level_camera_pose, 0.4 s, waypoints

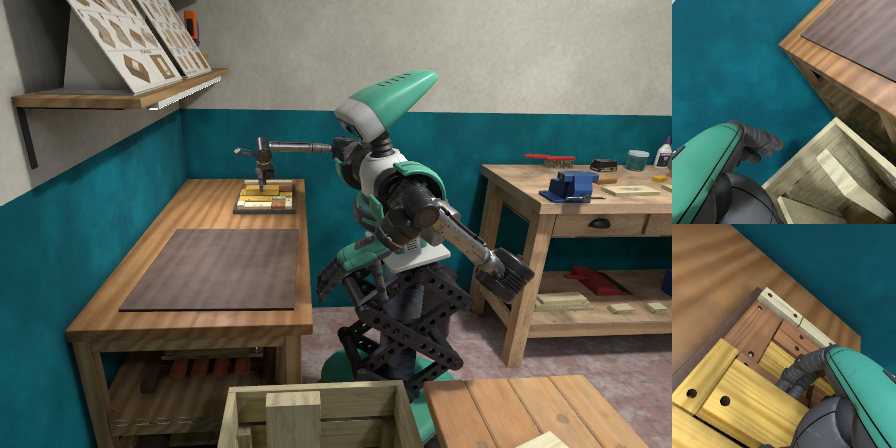R -308 576 1812, -1 100 -1, -10 1 99, 49, tips 15 14 124, 23 78 126, 6 78 125, -10 43 56, -22 42 51. L 47 449 735, -2 100 0, 100 2 -8, 96, tips 15 12 123, 21 -106 124, 4 -106 125, -13 -107 122, -28 -104 102. Base. Camera 649, 1 38 92, 100 -3 0
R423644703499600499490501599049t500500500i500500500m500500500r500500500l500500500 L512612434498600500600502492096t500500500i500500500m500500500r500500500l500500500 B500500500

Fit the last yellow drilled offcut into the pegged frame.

R423645703499600500490500599035t501522496i499489498m501488497l501500501 L512612434499600500600501493096
